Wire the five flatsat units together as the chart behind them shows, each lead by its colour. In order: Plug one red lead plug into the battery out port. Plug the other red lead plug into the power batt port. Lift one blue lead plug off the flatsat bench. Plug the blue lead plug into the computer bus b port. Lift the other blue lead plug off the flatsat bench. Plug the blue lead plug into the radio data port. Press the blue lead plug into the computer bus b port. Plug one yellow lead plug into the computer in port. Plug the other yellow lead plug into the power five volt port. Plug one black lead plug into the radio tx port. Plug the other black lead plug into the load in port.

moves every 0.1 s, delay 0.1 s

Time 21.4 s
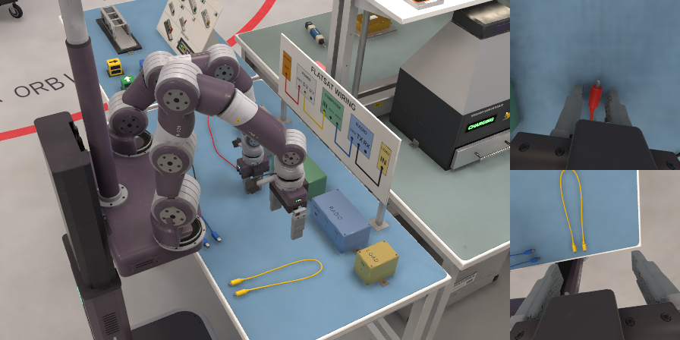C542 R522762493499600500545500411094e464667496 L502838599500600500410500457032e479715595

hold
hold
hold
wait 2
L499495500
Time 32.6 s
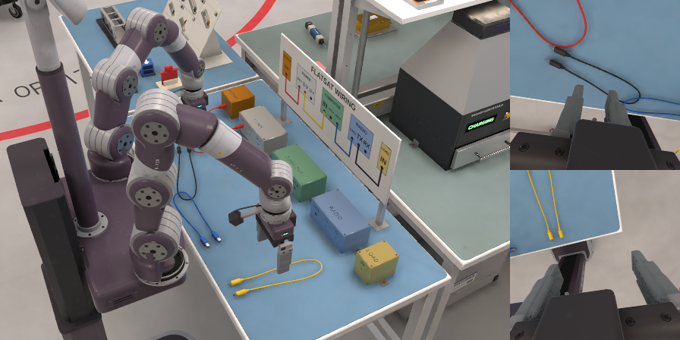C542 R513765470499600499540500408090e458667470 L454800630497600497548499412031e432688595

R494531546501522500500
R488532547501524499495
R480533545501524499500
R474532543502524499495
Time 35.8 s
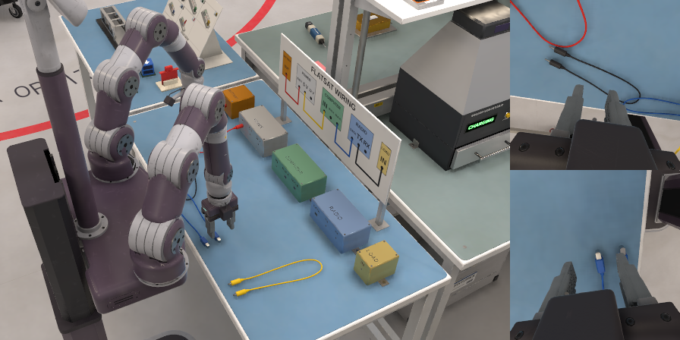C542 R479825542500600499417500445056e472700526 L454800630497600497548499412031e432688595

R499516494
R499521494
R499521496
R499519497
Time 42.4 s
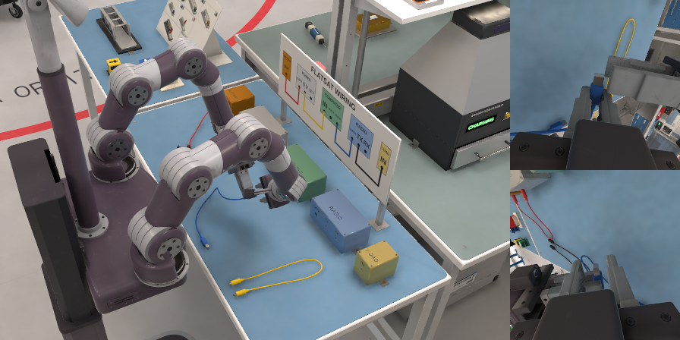C542 R509806563468571562533570437032e498706505 L500810560532572438534430437015e457704584

R519486444485500493500 L520518525524500513500
R520491440481500491500 L525521533530500516500
R520495439479500490500 L529521536533499517500
R519496438479499490500 L531521535531499514500
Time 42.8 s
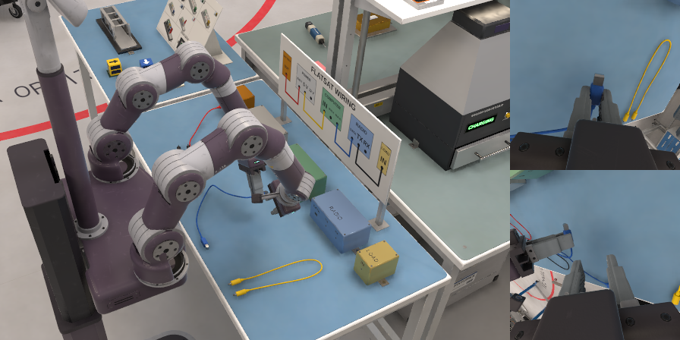C542 R517800541476584548539554425032e495695494 L507817570517591463542459419015e464705579

R519495436478499489500 L530522531525499510500
R519494436478500489500 L527522526518499507500
R519494439479500490500 L522518519
R516494447481500491500 L517513512503500501500
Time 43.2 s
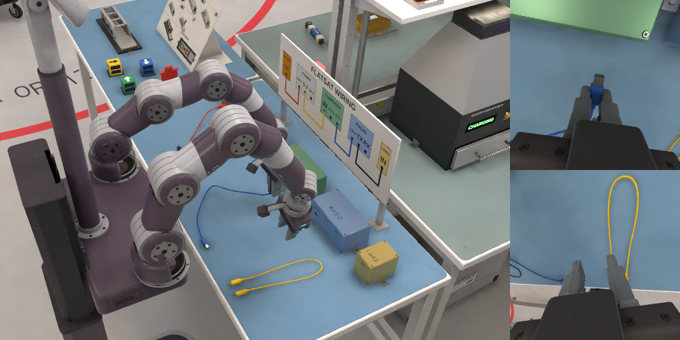C542 R526798515490597521545524414032e491687486 L520826583501600497547497412015e476716574

R511495461485500493500 L511506507
R507496478491500495500 L506502504
R502498490495500498500 L501500502501500499500
hold
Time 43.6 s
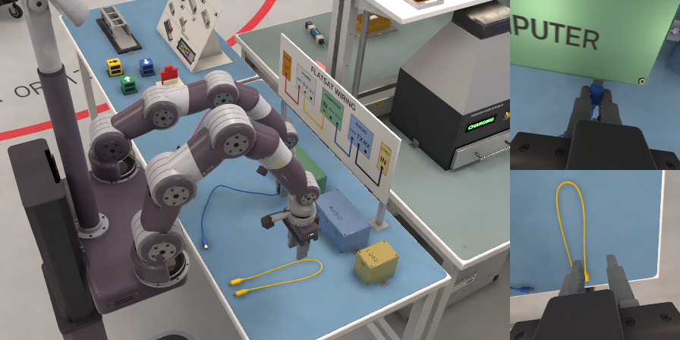C542 R531796498500600502546502411032e489684483 L526830587500600499547500412015e479723575

hold
hold
hold
hold
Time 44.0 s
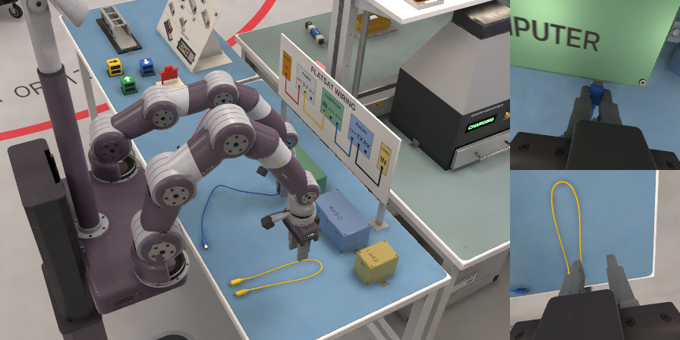C542 R532796497500600500546500411032e489684483 L526830587500600500547500412015e479723575

R498500501
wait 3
L499499500
L501499501
L504499502
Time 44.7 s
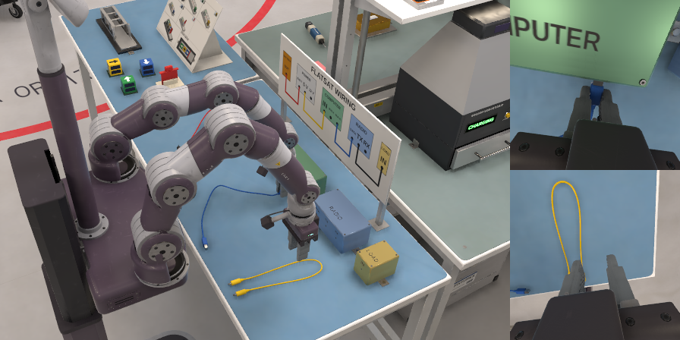C542 R531796498500600500546500411032e489685483 L526830587500600500547500412015e479723575

L505500502
L504500503
L504499503
L504499502
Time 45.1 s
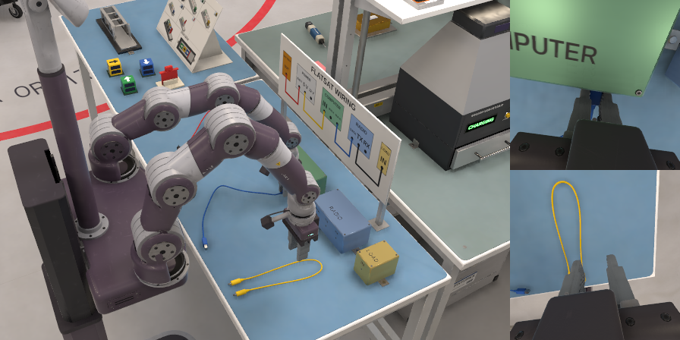C542 R531796498500600500546500411032e489685483 L528831588500600500547500412015e479725575

L506498503
L508499504
L510499505
L512499507
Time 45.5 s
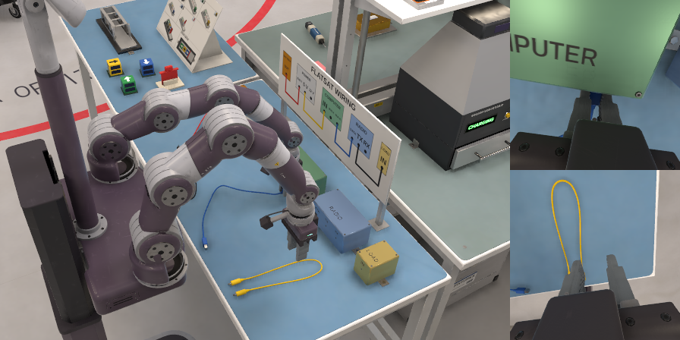C542 R531796497500600500546500411032e489685483 L528831588498600499547500412015e480727575

L514499508
L502501501500500500500
hold
hold
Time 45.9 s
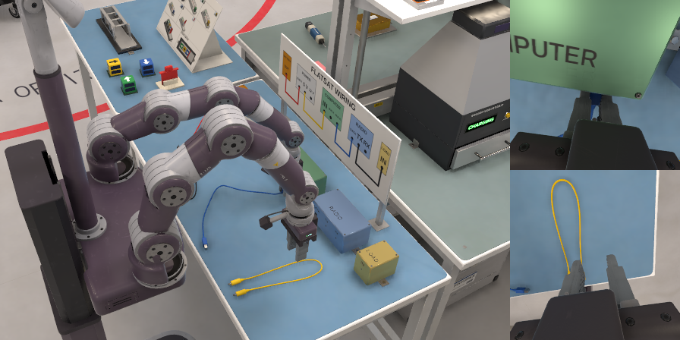C542 R531796497500600500546500411032e489685483 L528831588496600499547501412015e480728576

L502499502
hold
hold
hold
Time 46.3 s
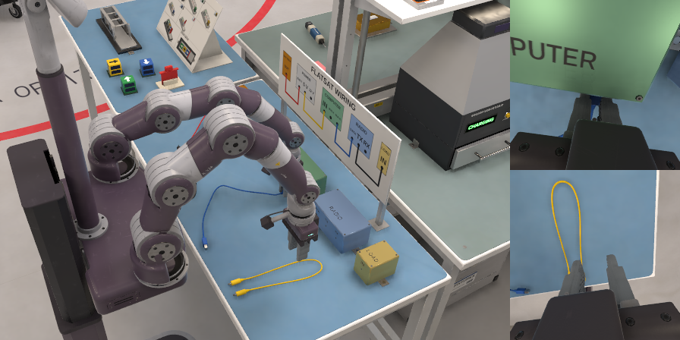C542 R531796497500600500546500411032e489685483 L528831588496600498547501412015e480728576

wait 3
L503498501
L502499502
hold
L501498503
hold
L502497502
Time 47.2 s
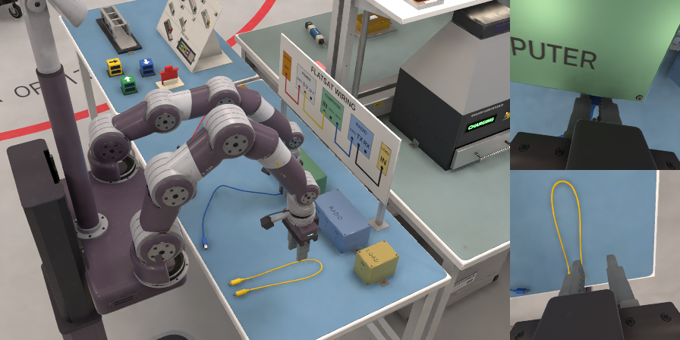C542 R531796497500600500546500411032e489685483 L528831588496600499547500412015e480728576

hold
L503497501
L503496500
L503497500
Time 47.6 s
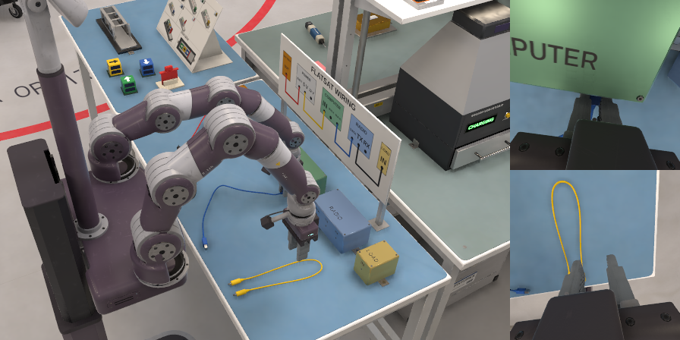C542 R531796497500600500546500411032e489685483 L528831588496600498547501412015e480728576

L504498499
hold
L503499500
L503501501
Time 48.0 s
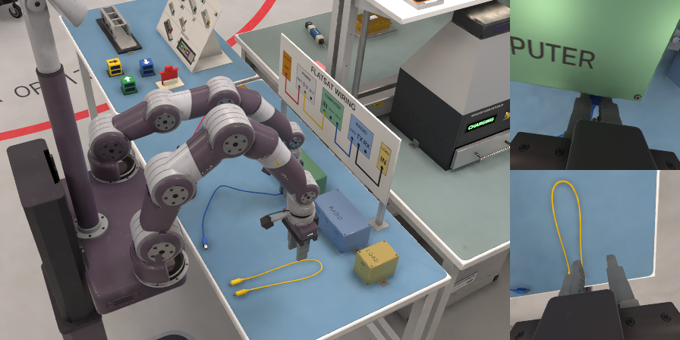C542 R531796498500600500546500411032e489685483 L528831588496600499547501412015e480728575

hold
L502500502
L501500503
L501500504
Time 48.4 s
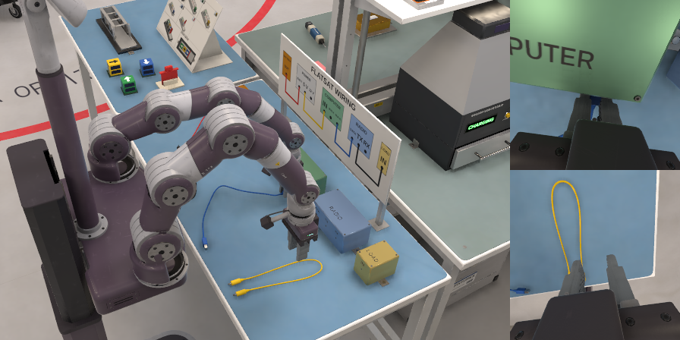C542 R531796497500600500546500411032e489685483 L529831587496600499547501412015e480728575

L500500504
L500498504
L501496504
hold
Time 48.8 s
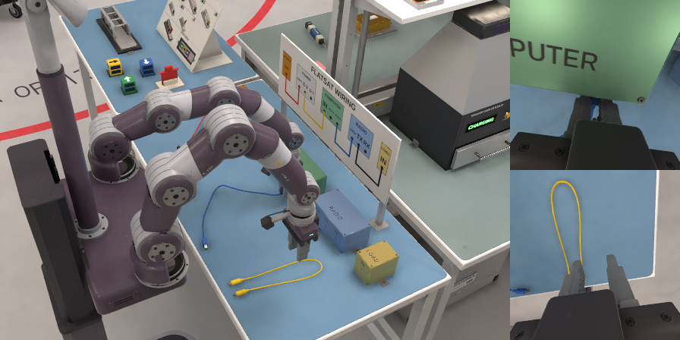C542 R531796497500600500546500411032e489685483 L528832588496600498547500412015e480728576

L501495503
L502494503
L502495501
L503496500
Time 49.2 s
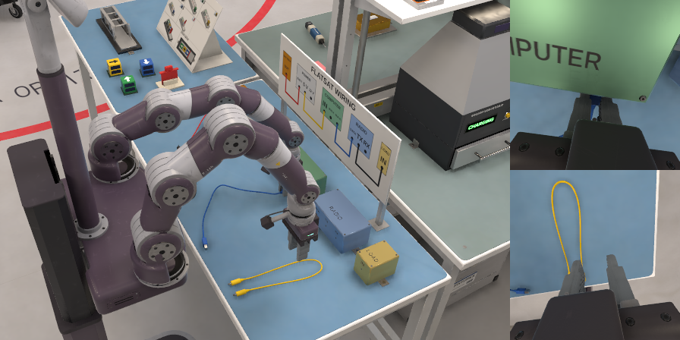C542 R531796497500600500546500411032e489685483 L528831589496600498547500412015e480727576

L504497499
L504497499
L505497498
L505498498
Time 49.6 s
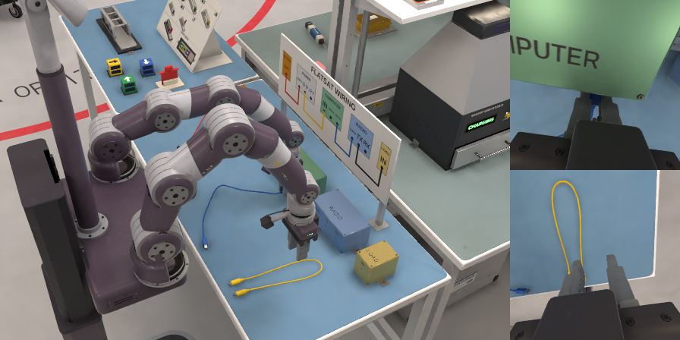C542 R531796498500600500546500411032e489685483 L528831588496600499547501412015e480727576

L504499498
L504499499
L503499500
L503500500
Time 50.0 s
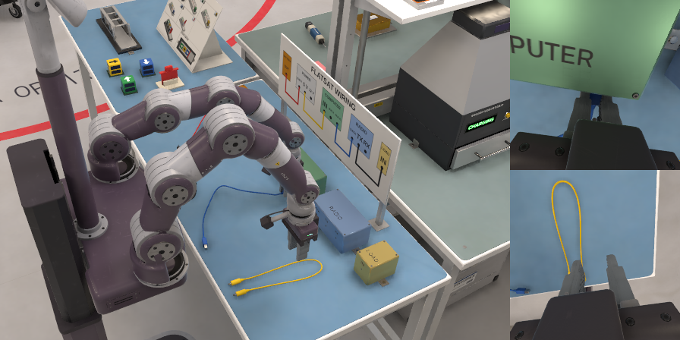C542 R531796498500600500546500411032e489685483 L529831587496600499547501412015e480728575

hold
L503501501
hold
L502501502
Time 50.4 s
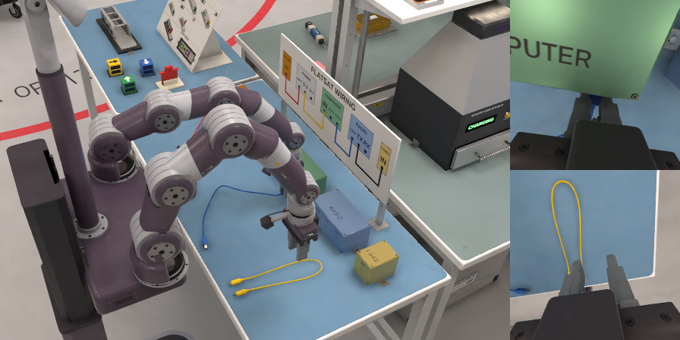C542 R531796497500600500546500411032e489685483 L529831587496600499547501412015e481728575

L501501503
L501501503
L501501503
L501500503
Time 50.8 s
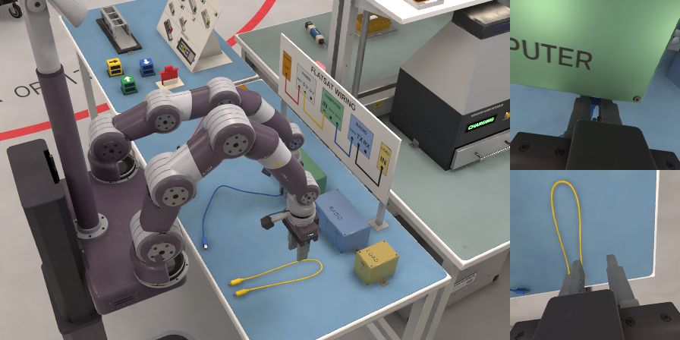C542 R531796497500600500546500411032e489685483 L529832587496600499547500412015e481728575

L500499504
L500499504
hold
L501498503
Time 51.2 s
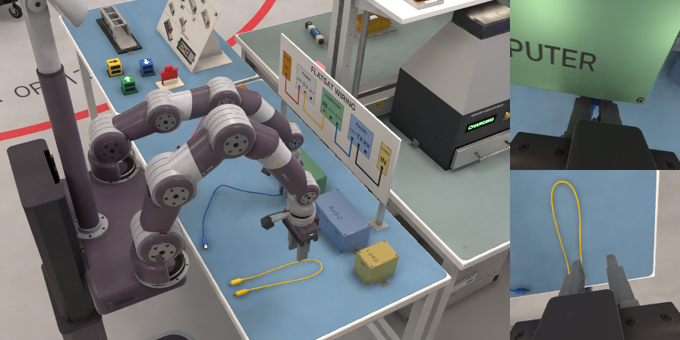C542 R531796497500600500546500411032e489685483 L528832588496600498547500412015e480728576

L501497504
hold
L501497504
L501495505
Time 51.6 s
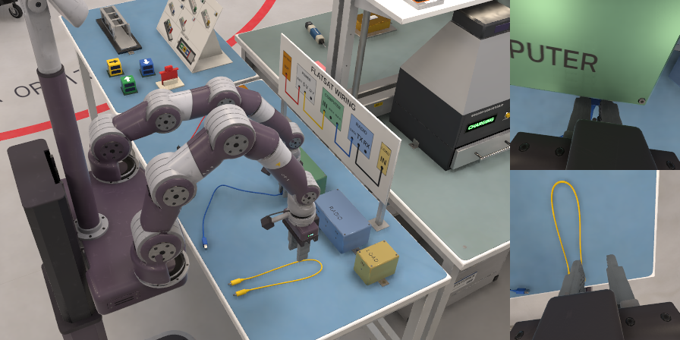C542 R531796497500600500546500411032e489685483 L528832588496600498547500412015e480728576

L500495505
L501495505
L502496503
L503496501
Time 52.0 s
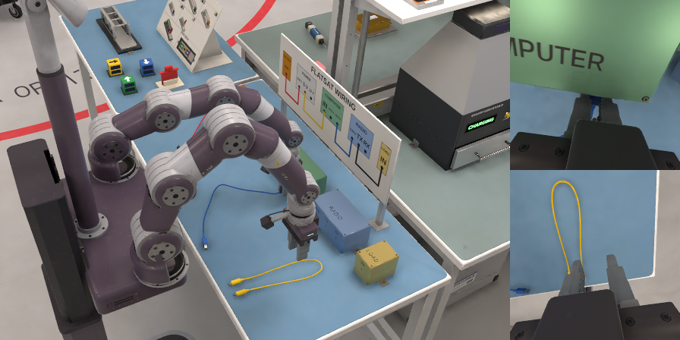C542 R531796497500600500546500411032e489685483 L528831589496600498547500412015e480728576

L504496500
hold
L504496499
L504495499
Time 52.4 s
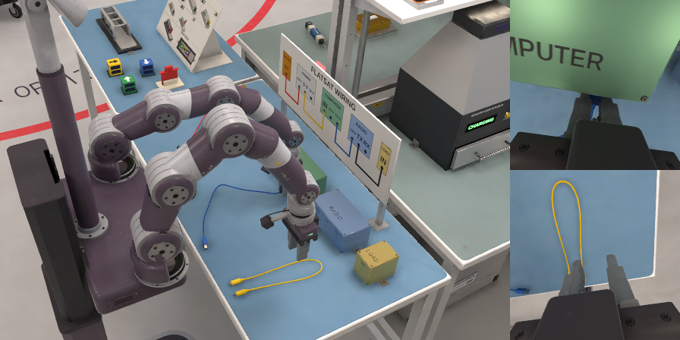C542 R531796498500600500546500411032e489685483 L528831589496600499547501412015e480728576

L504495499
L504496499
L504497499
L504497500
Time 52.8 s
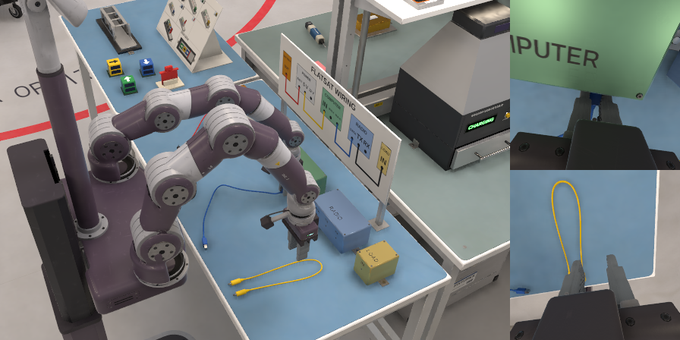C542 R531796498500600500546500411032e489685483 L528830588496600499547501412015e480727576

L504498500
L504498499
hold
L504499499
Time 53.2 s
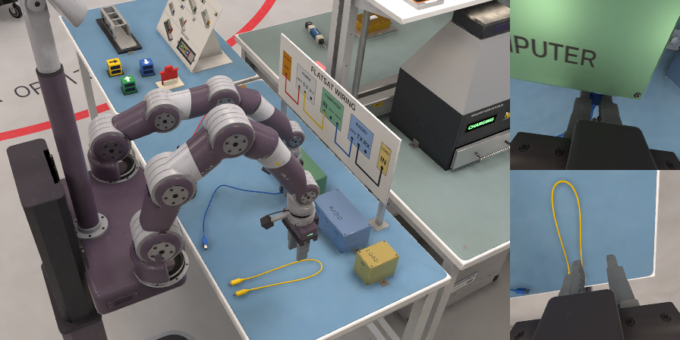C542 R531796498500600500546500411032e489685483 L528830588496600499547501412015e480727575

L504499499
hold
L503499500
L503500500
hold
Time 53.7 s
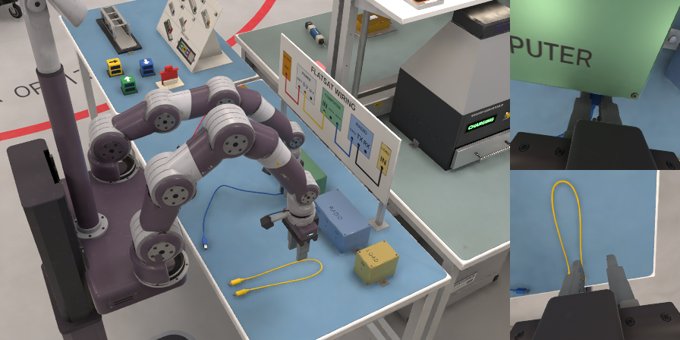C542 R531796498500600500546500411032e489685483 L529831587496600499547501412015e480728575

L503500500
L503500500
L503501501
L502501501
L502501501
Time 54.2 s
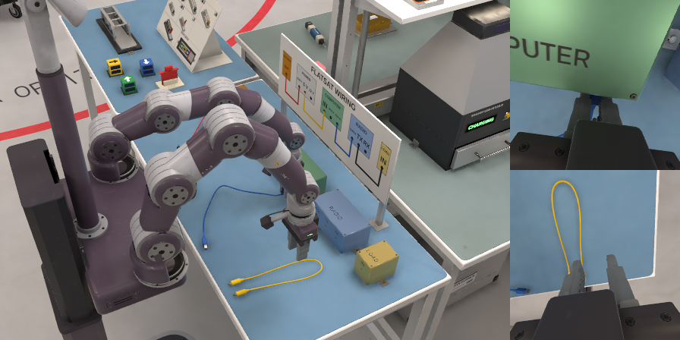C542 R531796497500600500546500411032e489685483 L529831587496600499547501412015e481728575

L502501502
hold
L501499503
L501500504
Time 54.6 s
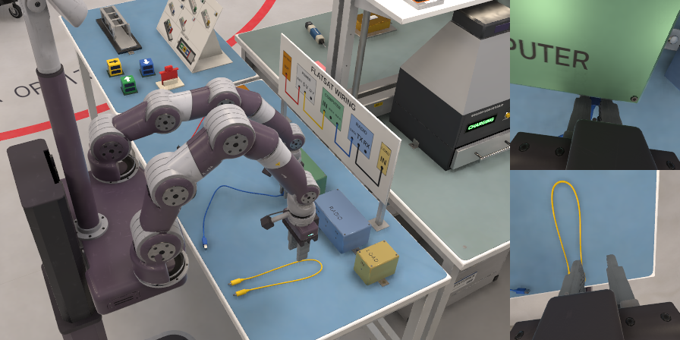C542 R531796497500600500546500411032e489685483 L529832587496600499547500412015e481729575

L500500504
L501500504
L501500503
L501499503
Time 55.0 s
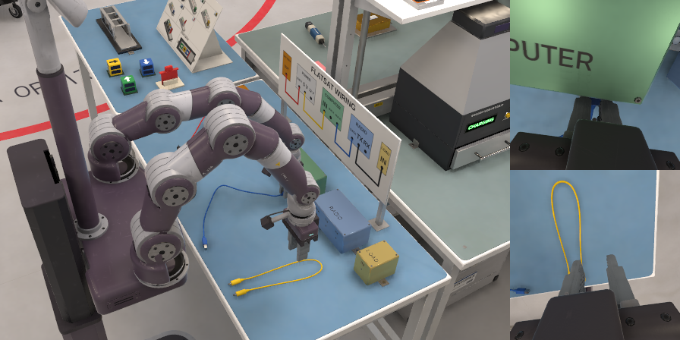C542 R531796497500600500546500411032e489685483 L529832587496600499547500412015e481729575

L501499504
hold
L501499503
L501499504
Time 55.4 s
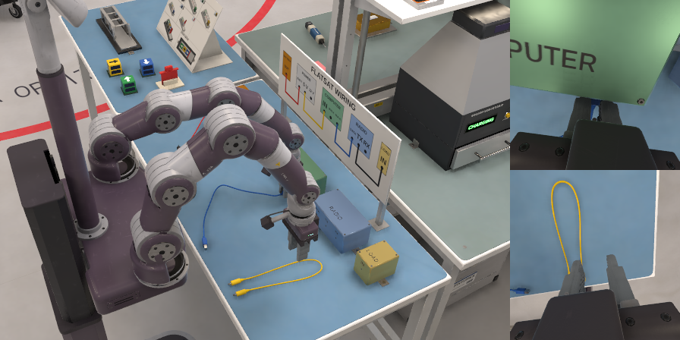C542 R531796497500600500546500411032e489685483 L528832588496600498547500412015e480729576

L501498504
L501497504
L500497504
L500497505
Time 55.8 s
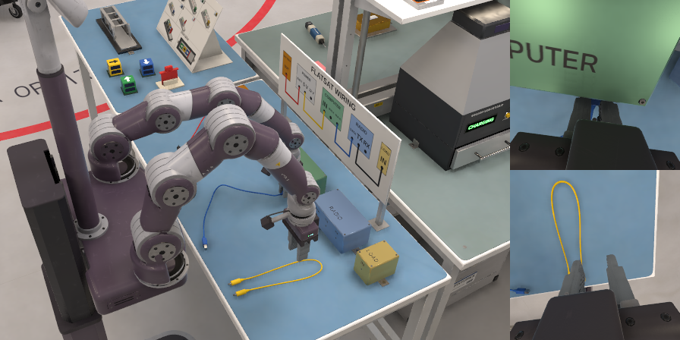C542 R531796497500600500546500411032e489685483 L528832588496600498547500412015e480729576

L500496506
L501495505
hold
L503496501
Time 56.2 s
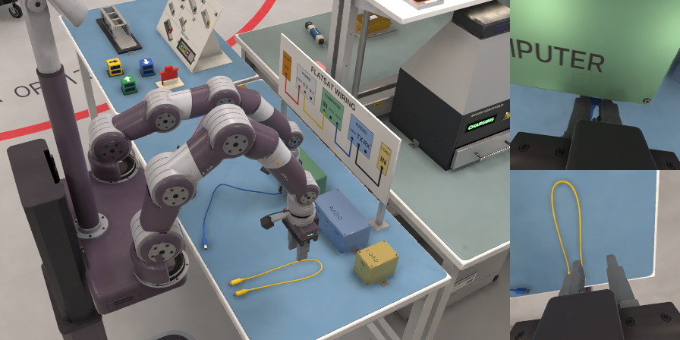C542 R531796497500600500546500411032e489685483 L528832589496600498547500412015e480728576

hold
L503496501
L503495500
L504493500
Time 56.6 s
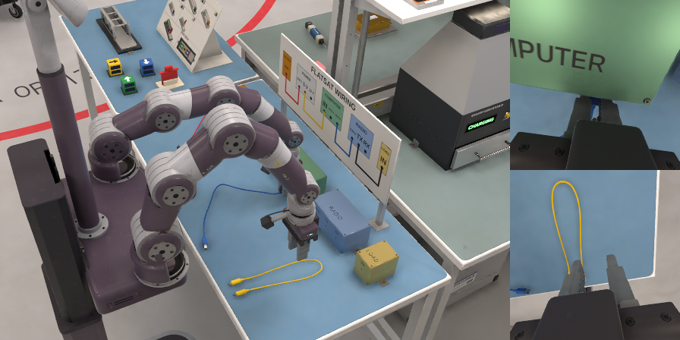C542 R531796498500600500546500411032e489685483 L528832589496600498547501412015e480728576

hold
L504495500
L503496501
hold
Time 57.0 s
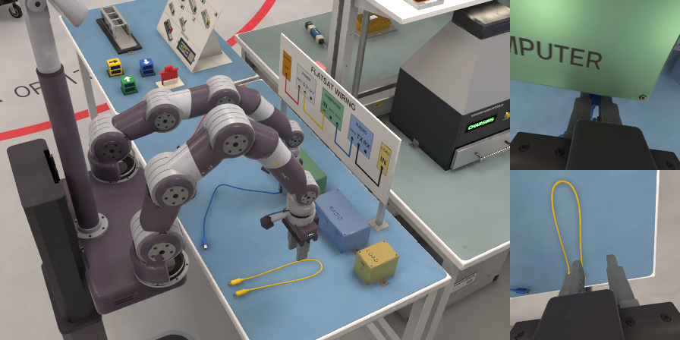C542 R531796498500600500546500411032e489685483 L528831589496600499547501412015e480728576

L504497500
L504496500
hold
hold
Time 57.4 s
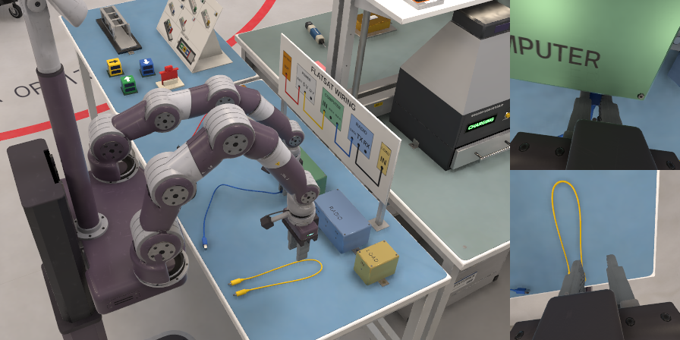C542 R531796498500600500546500411032e489685483 L528830588496600499547501412015e480727576

L504497500
L504497499
hold
L504498499
L504498499
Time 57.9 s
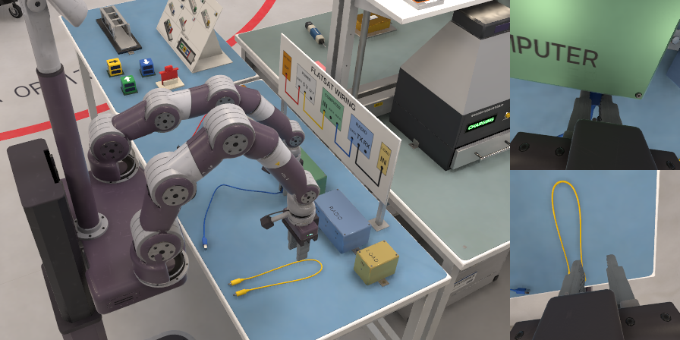C542 R531796498500600500546500411032e489685483 L528830588496600499547501412015e480727575

L504498499
L504498499
hold
hold
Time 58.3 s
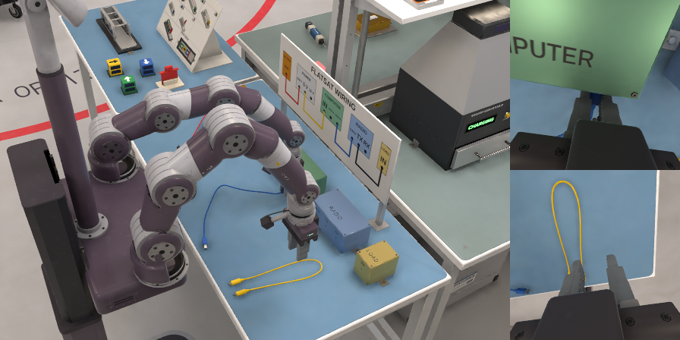C542 R531796498500600500546500411032e489685483 L529830588496600499547501412015e480727575

L501500501
hold
L501500501501500500500
L501499501
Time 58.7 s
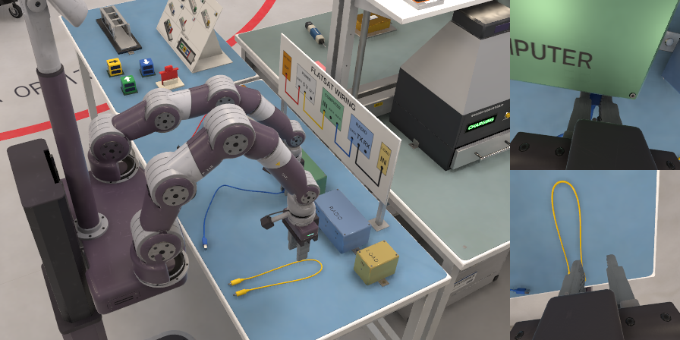C542 R531796497500600500546500411032e489685483 L529829588497600499547501412015e480727575

L501499502500500500500
L502499502
L503499502
L503499502
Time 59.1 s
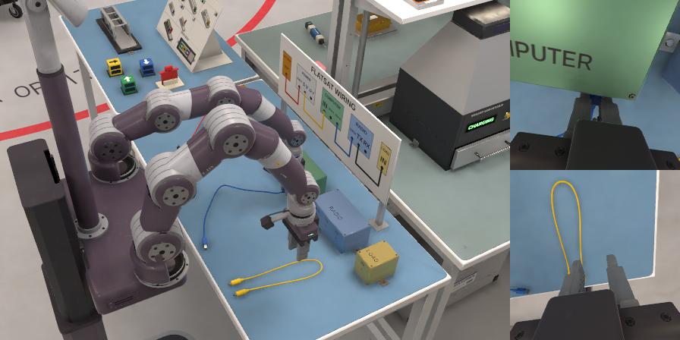C542 R531796497500600500546500411032e489685483 L530829588496600499547501412015e480727575

L503499502500500500500
L504499503
L505499504
L506499504500500499500
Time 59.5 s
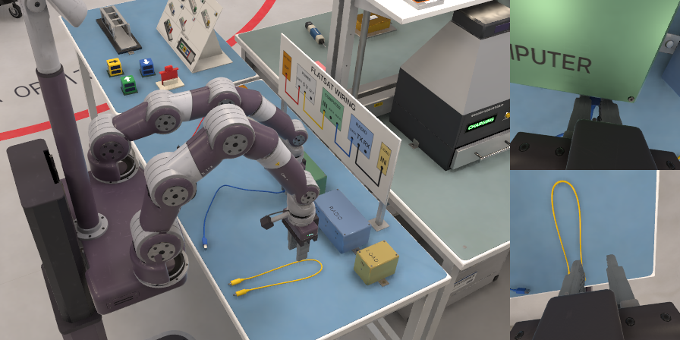C542 R531796497500600500546500411032e489685483 L530829588495600499547501412015e481729575

L506499504500500500500
hold
L507499504500500499500
L507499504500500499500
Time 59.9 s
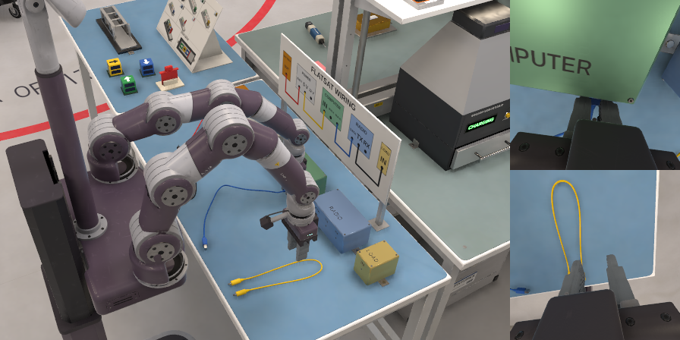C542 R531796497500600500546500411032e489685483 L530829588493600497547501412015e481731576

L507499504500500499500
L508499504500500499500
L501500501500500500500
hold
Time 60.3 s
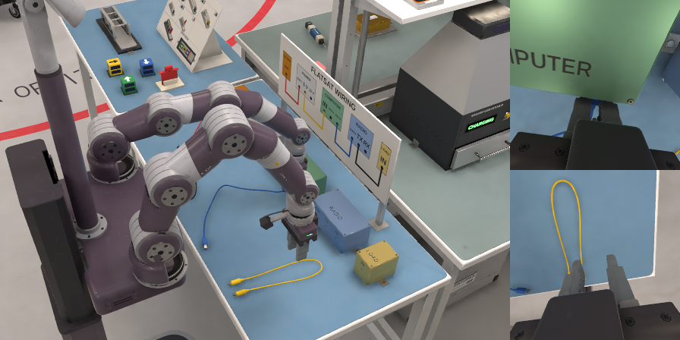C542 R531796497500600500546500411032e489685483 L530829588491599496547501412015e481732576

hold
hold
hold
L502501501
L504501503
